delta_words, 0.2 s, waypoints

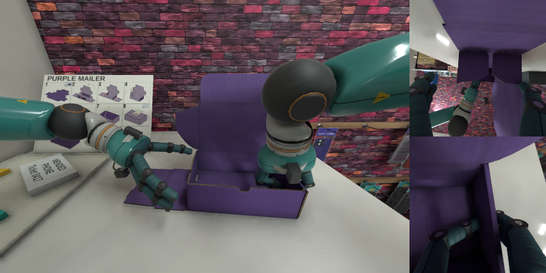R 173 227 244, 28 90 32, 96 -24 -17, 1, tips 0 -1 136, 12 16 147, -12 17 147. L -51 180 244, 90 42 -8, 9 1 100, 126, tips 0 82 141, 12 -81 143, -12 -81 143. Base. Camera 250, 0 39 92, 100 0 0

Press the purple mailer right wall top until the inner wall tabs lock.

R right 4 down 11 near 2 ccw 2 tipleft 5 close 1t500504500i500478491m500479491 L right 20 up 30 near 24 cw 3 tipleft 4t500501500i500499500m500499500
